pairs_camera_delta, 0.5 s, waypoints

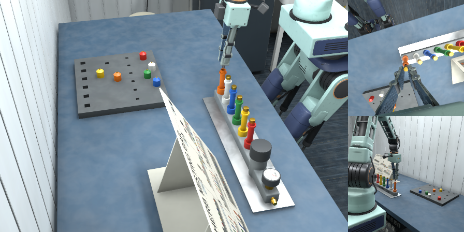R 152 -178 1287, -10 79 61, 20 61 -77, 14. Base. Camera 834, -1 -78 -62

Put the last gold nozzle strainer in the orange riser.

position x=+0 y=+5 z=+4 rotation rx=-0.1 ry=+0.0 rz=+0.0 grip=-4 | base forward=+0 left=+0 turn_left=+0.0
